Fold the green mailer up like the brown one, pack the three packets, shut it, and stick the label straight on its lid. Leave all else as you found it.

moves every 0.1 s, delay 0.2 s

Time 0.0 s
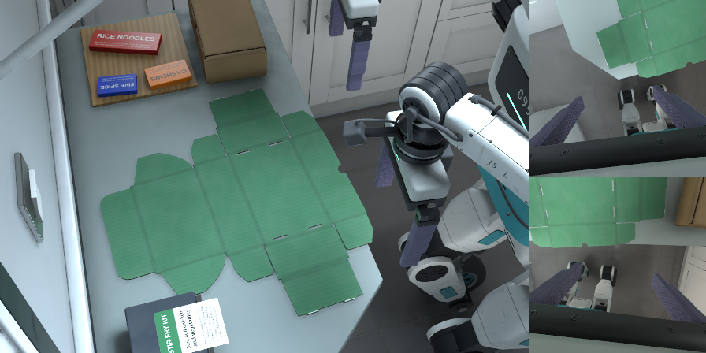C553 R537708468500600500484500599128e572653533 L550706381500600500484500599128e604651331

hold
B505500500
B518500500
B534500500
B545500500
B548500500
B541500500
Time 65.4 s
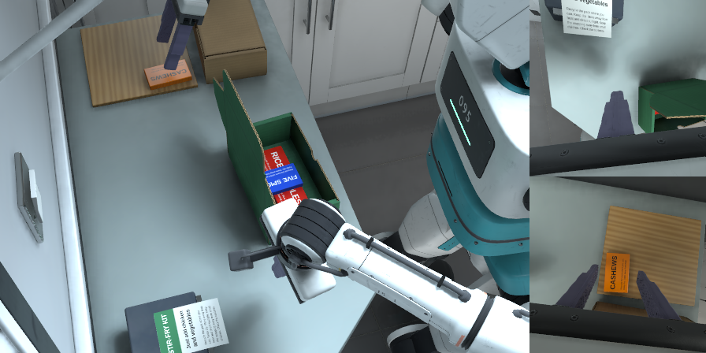C553 R450735500465593490472500596072e539682542 L508727373488594532457466584000e581667314

R500503500500500501497
R500517499500500501496
R500532499
R499533499
R500526499500500500497
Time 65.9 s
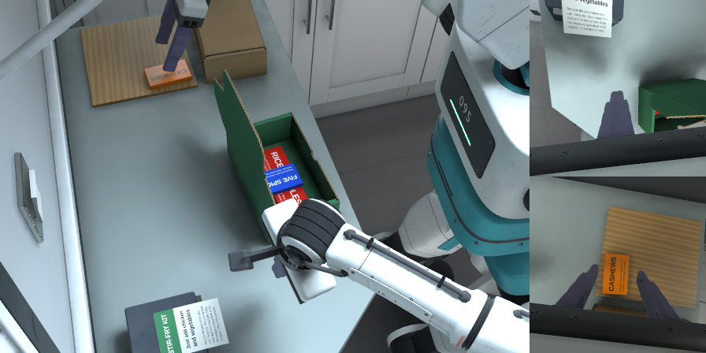C553 R450738500464593490472500596072e539683543 L508727373488594532457466584000e581667314

R500513500
R500504500
hold
R500500500499500500497
R500500500499500500496
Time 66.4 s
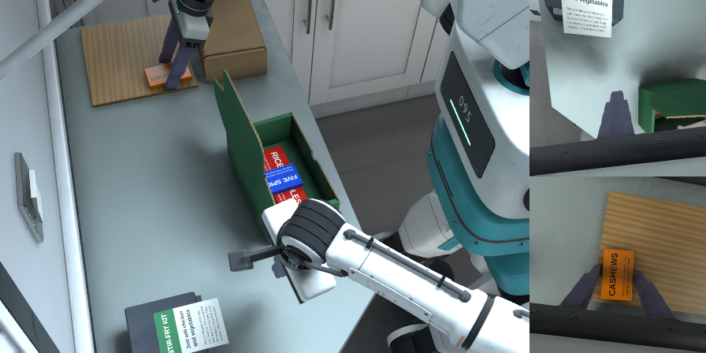C553 R450749499464593490472499596065e539687544 L508727373488594532457466584000e581667314

R501500500500500500497
hold
R500500500500500500497
hold
R500500500500500500497
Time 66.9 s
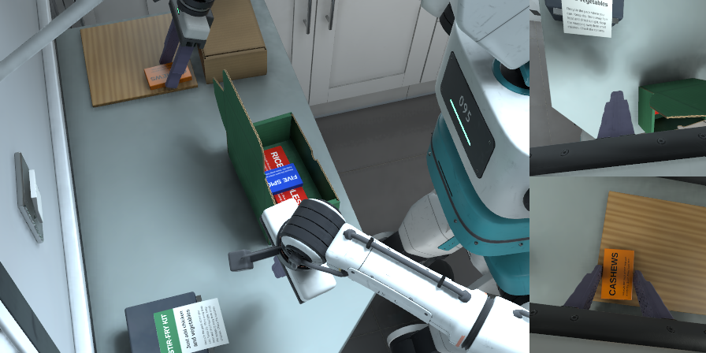C553 R450749499464593490472500596059e539687544 L508727373488594532457466584000e581667314

hold
R500496499
R500480500
R500463500e500484495
R503455498e501480494
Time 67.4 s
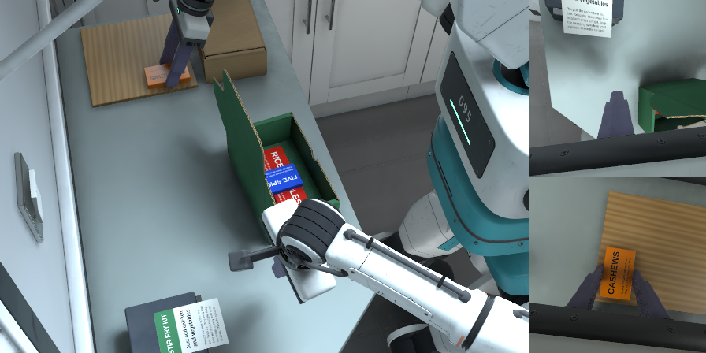C553 R450748499464593490473500596054e539687544 L508727373488594532457466584000e581667314

R509456495
R524469487500498499500
R538483480500497499500
R546492476500497500500
R549497475500497500500
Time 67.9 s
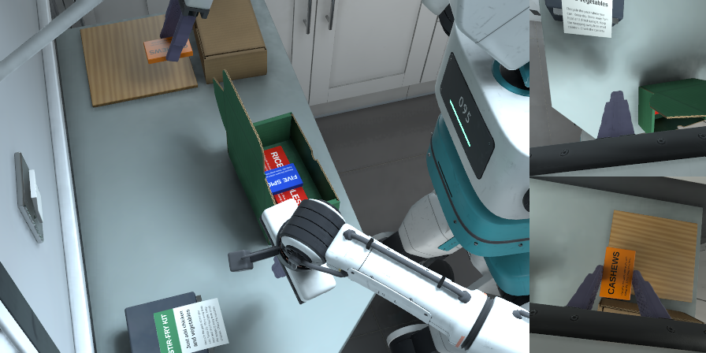C553 R455728496464593489471500596054e542679544 L508727373488594532457466584000e581667314

R550499474
R550499473500497499500e512495508
R549499471500497499500
R546500468500497499500
R537502460
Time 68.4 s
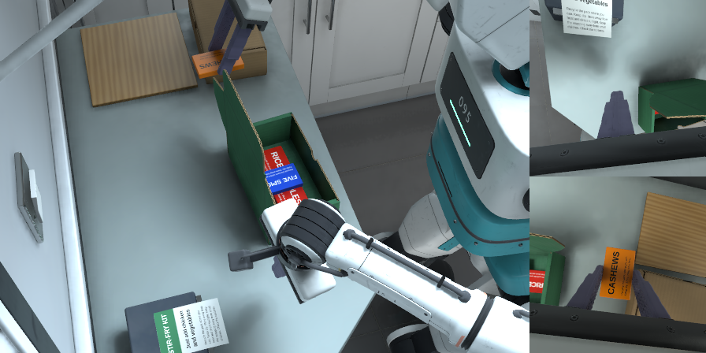C553 R481725483464592488467499594054e550678551 L508727373488594532457466584000e581667314

R527503452499499499500
R519504447499499499500e478480468
R514505446e476478461
R511505446e476481457
R511504446e479484455
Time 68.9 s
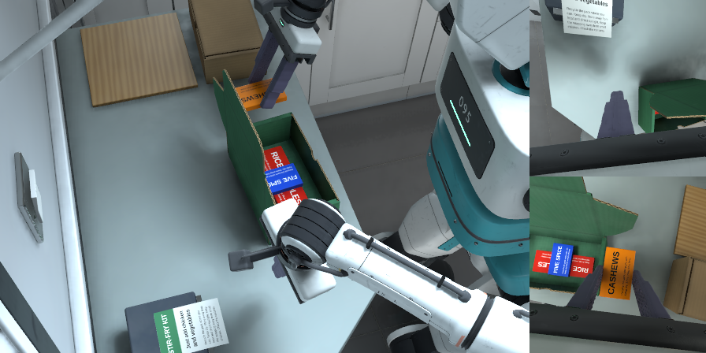C553 R500726461464593487464499593054e544670542 L508727373488594532457466584000e581667314

R511504445e481487451
R511504449e485489453
R507502468
hold
hold
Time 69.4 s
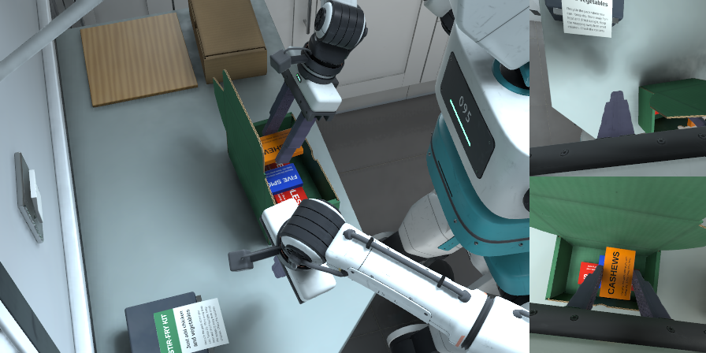C553 R506729432465593487464499593054e533662515 L508727373488594532457466584000e581667314

R499500501
R499503500
R499518501
R500534502
R500535502
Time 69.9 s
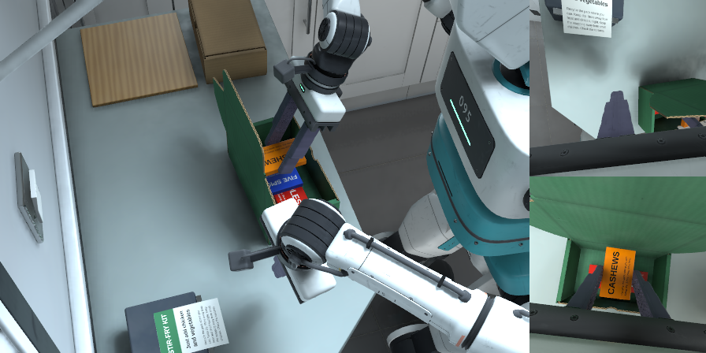C553 R507729429465593486464500593054e533661513 L508727373488594532457466584000e581667314

R500526501500500500511
R500513500
hold
hold
hold
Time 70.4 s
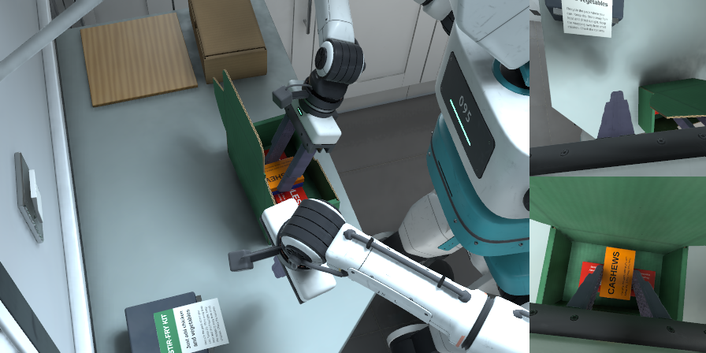C553 R507743429465593486464500593054e529667513 L508727373488594532457466584000e581667314

R500500500
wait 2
R500498500e501496500 L500498500
R500491500e501489500 L500491500e500492500
R500483500e501482500 L500482500e500484500
R501477500e501479501 L500477500e500479500
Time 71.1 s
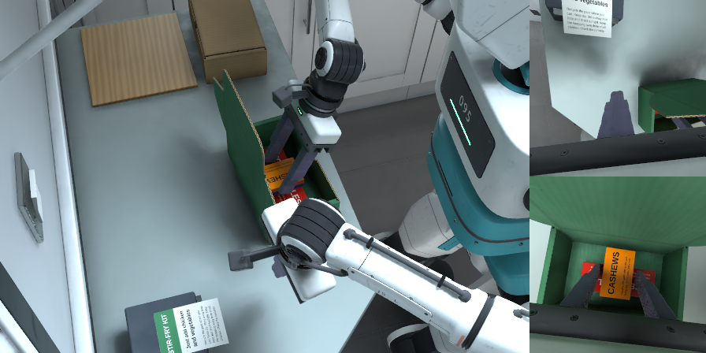C553 R507743429465593486464500593065e529667513 L508727373488594532457466584000e581666314

R501477500e501479501 L500477500e500479500
R500480500e500480501 L500480500e500480500
R499486500e499483500 L500487500e500483499
L500495500
hold
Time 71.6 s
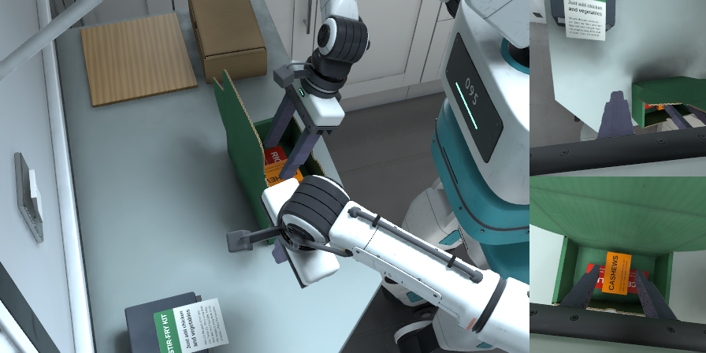C553 R507731429465593486464500593065e530656513 L508715373488594532457466584000e581656314

hold
hold
hold
R508482507501500497478
R514465514502500494464
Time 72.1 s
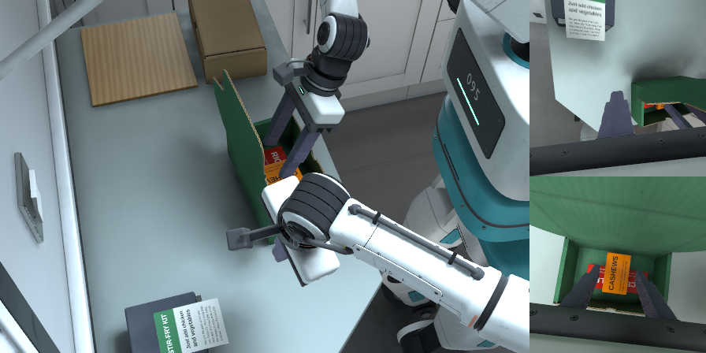C553 R507731429465593486464500593065e529654512 L508715373488594532457466584000e581654314

R509457514503500492500
R499457511504500491460
R489458508504500490478
R483460506504500490487e502490488
R481460505504500490500
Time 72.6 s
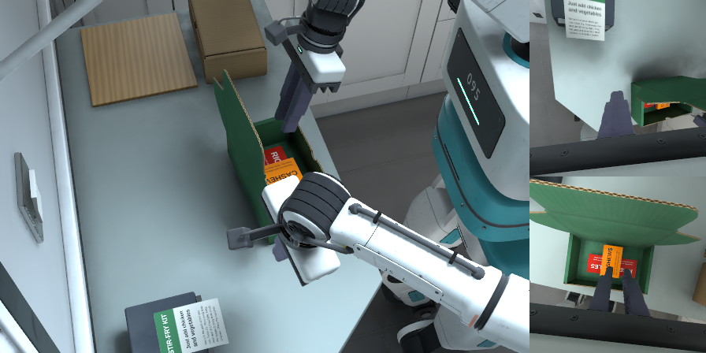C553 R509711435477597491464500593015e533649516 L508715373488594532457466584000e581654314

R480459505504500490495
R478460504504500491500
R475464503503500492500
R468477496502500494500
R463491490
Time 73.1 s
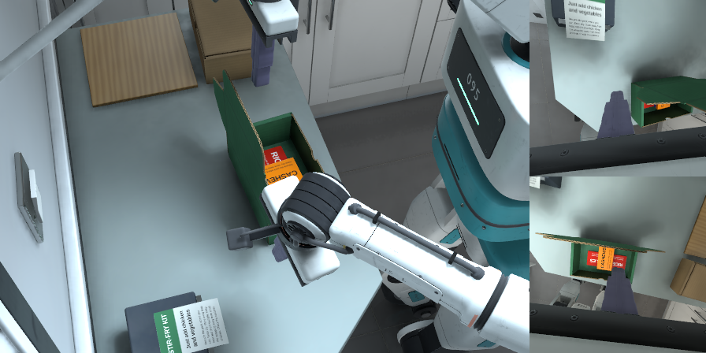C553 R498689438496600498463501593000e533645505 L508715373488594532457466584000e581654314

R474499492502500500500
hold
R497500501
hold
hold
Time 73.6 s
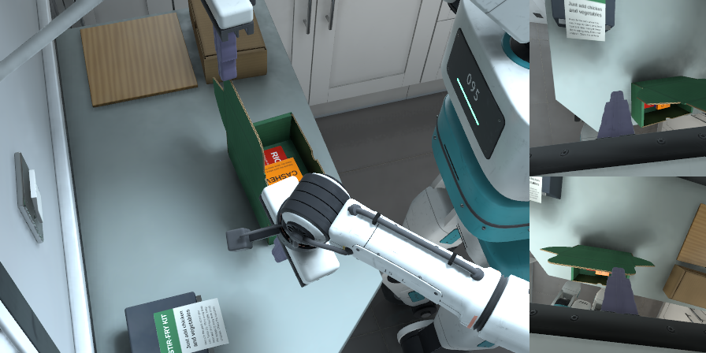C553 R487685435501600500463500593000e532646487 L508715373488594532457466584000e581654314

hold
hold
R503507500
R506513500
R510512502
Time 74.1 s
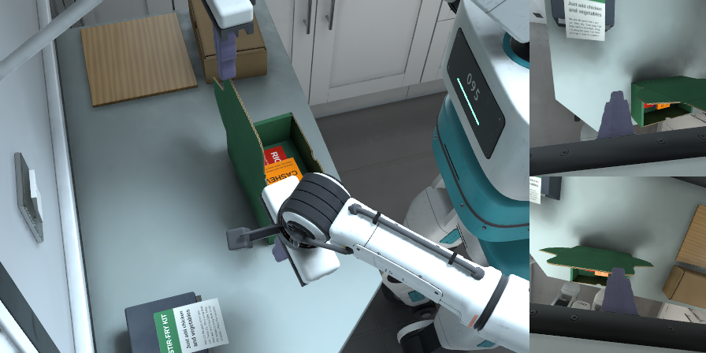C553 R486685435500600500463500593000e532646487 L508715373488594532457466584000e581654314

R513508504499501500500e502497519
R516510505
R518513506500500501500
R518517506498500506500
R518522506496500512500
